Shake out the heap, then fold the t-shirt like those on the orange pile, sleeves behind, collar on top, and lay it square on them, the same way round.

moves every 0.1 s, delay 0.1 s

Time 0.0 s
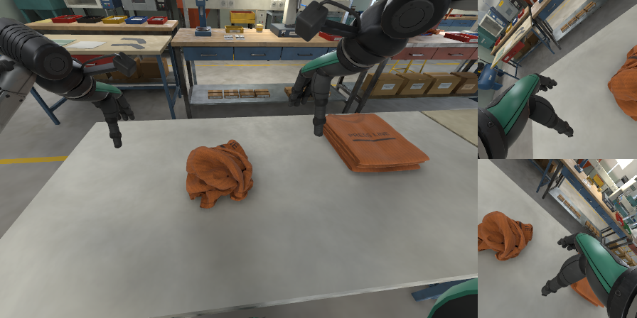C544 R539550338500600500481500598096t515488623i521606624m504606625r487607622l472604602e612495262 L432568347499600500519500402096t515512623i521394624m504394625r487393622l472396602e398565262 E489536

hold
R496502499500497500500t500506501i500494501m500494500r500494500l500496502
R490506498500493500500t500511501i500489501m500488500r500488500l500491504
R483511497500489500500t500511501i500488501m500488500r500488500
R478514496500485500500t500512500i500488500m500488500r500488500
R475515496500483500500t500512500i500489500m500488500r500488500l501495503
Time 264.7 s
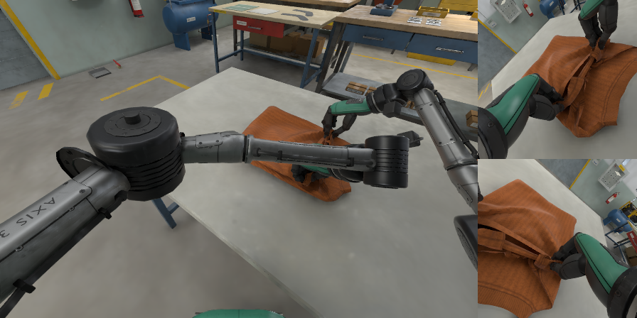C548 R574597364491600500421493561000t516537624i522550626m503548626r487547622l473549609e599570271 L547597325506599511544507411000t515462624i521449626m503450626r488453622l473451609e471544292 E500536

R494499504 L494500504 B496495499
R492499505500499500500 L492500505 B495493499
R490500507 L490499506 B494491499
R488500508 L489499507500499500500 B493490498
R487499509 L488500509 B491489497
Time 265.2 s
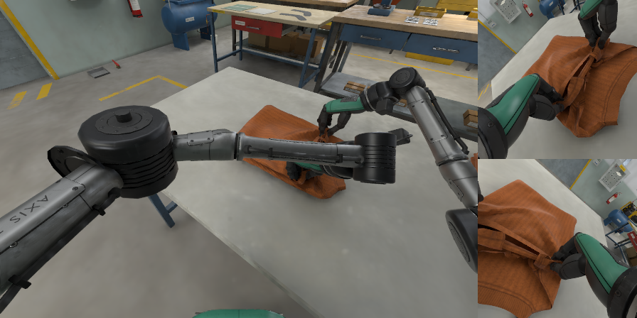C548 R570597367491600500420493560000t516537624i522550626m503548626r487547622l473549609e596569274 L543597327506599511544507411000t515462624i521449626m503450626r488453622l473451609e467544293 E500536

R485499509 L487500509 B491488497
R485499510 L485499509 B491487498
R485500511 L486499509 B491487498
R486500510500499500500 L486500510500499500500 B491488498
R487499508 L487500509e489496503 B492489498
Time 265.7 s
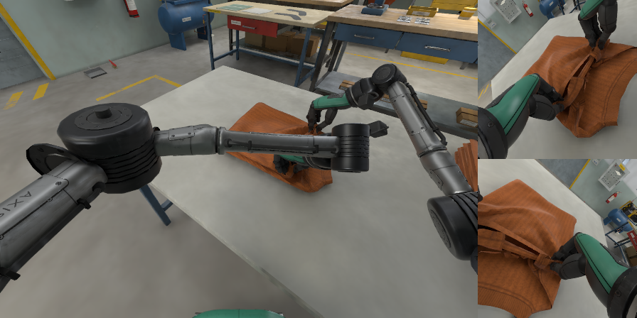C548 R562597372491600500420493560000t516537624i522550626m503548626r487547622l473549609e590567279 L536597332506599511545507411000t515462624i521449626m503450626r488453622l473451609e460544295 E500536

R488500508 L488500507 B492490498
R489500507 L490500506 B493491498
R492499505 L492500505 B495493498
R494499504 L494499504 B496495499
R496501503 L496500502 B498497500
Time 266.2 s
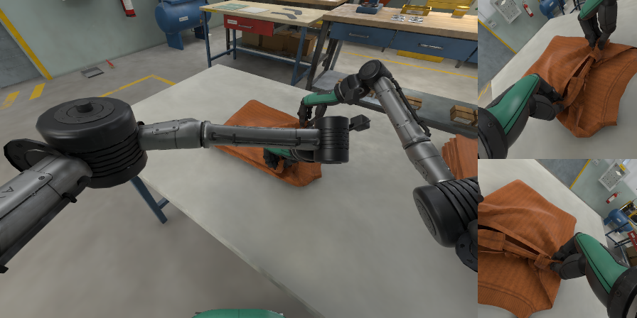C548 R557596376491600500420493559000t516537624i522550626m503548626r487547622l473549609e586566283 L530597336506599511546507411000t515462624i521449626m503450626r488453622l473451609e455543296 E500536

R498500501
hold
hold
hold
hold
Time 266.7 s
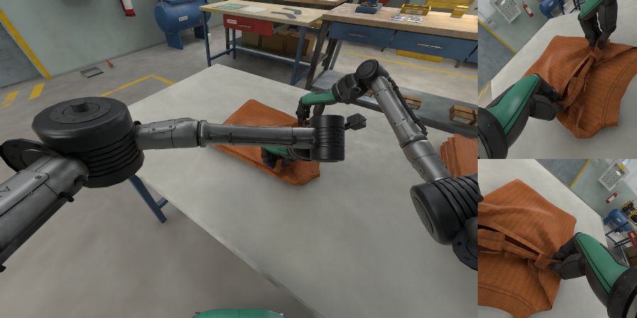C548 R556596376491600500420493559000t516537624i522550626m503548626r487547622l473549609e585566283 L530597336506599511546507411000t515462624i521449626m503450626r488453622l473451609e455543296 E500536

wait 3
R502500499499499499500t505539478i497477488m502491494r500503501l499503501 L502500499499500500500t505462479i497523489m502510495r499497501l498497501
R503500498499498499500t501515494i499502500m500510500r499513502l496514503 L504499498498499500500t502486494i499500499m501491500r498484502l496486503
R504499498499497499500t499483500i500526501m500532502r498529501l498530502 L504499498497499499500t500518501i500474501m500474501r499467501l497468502
R505499498499497499500t499469501i500533500m501533501r499531500l500532500 L504500498497499499500t500532501i500465500m499470500r500469500l501467500
R504499498499498498500t499461500i499530498m502524498r501522499l502523498 L504500498497499499500t500539501i499469498m499476499r501480499l502477498
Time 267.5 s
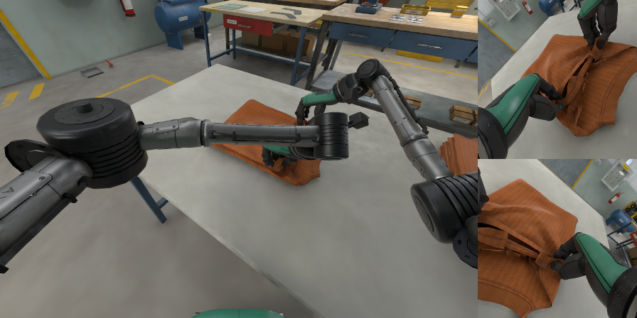C548 R558596376492600498418495557016t516535623i521563627m502567627r486567624l469570612e585564284 L531597336507599508547504412015t515466624i521436627m504434626r486431624l468429613e457543296 E500536

R504500498499498498500t500478500i499518498m501514498r502511499l501513497 L505499498497499500500t500521500i499483498m500484499r501489498l503492498
R504500497498497499500t500494499i500506499m500506499r501508499l502506498 L504499499497499500500t500506499i500495499m500492499r501493499l502494498
R504500497498497499500 L505499499497499499500
R503499498499498498500r500504499 L504499498497499499500t500498500i500501500m500499500
R504499498499498498500 L504500498497499499500i500501500
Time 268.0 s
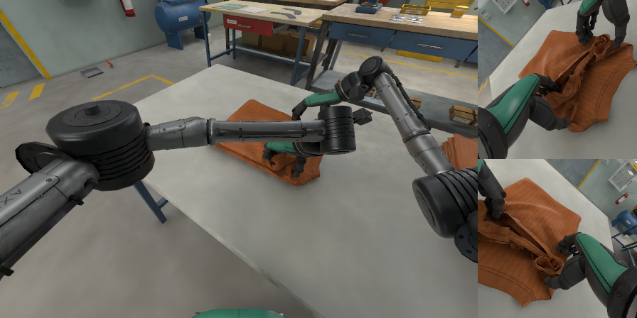C548 R560597374495600495415498553065t515506624i521587625m504587625r487587622l472589609e585562285 L534596335507600502549498413066t515494624i521412625m504413625r487413622l473412609e459543295 E500536

R505500497 L504500498
R504500497 L505499498
R504500498 L505499498
R505499498 L505499498
R505500497 L504500498
